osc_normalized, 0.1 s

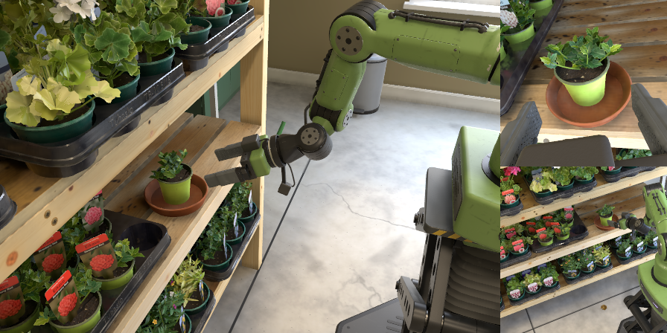R -28 -572 105, 19 -91 -37, -98 -20 0, 94. Camera 714 -227 655, -78 -28 -56, -34 94 1

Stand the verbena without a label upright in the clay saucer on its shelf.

done
